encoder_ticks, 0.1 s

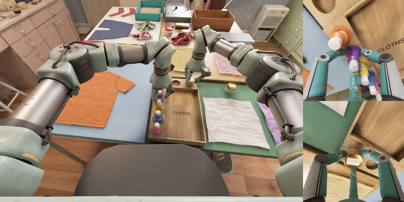R joints 82 24 -85 57 -131 107 95, 637 -218 53, -1 0 -100, 12 99 -1, 42, tips 0 -28 146, 24 14 147, -26 15 146. L joints 87 5 -95 78 -123 101 -54, 519 -42 64, 0 -1 -100, -12 -99 1, 43, tips 0 29 147, 26 -15 147, -26 -15 146. Torso joints 325. Base. Head 0 52. Camera 103 -1 553, 62 0 -79, 0 -100 0
2986,2323,1085,2693,553,3268,3127,42,0,-28,146,24,14,147,-26,15,146,3043,2106,971,2940,650,3197,1428,43,0,29,147,26,-15,147,-26,-15,146,325,0,0,2048,2048,2635

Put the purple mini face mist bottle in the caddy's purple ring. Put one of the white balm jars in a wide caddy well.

2979,2322,1087,2690,552,3261,3128,27,0,-16,142,8,4,140,-10,5,139,3043,2106,971,2940,650,3197,1429,43,0,29,147,26,-15,147,-26,-15,146,325,0,0,2048,2048,2635
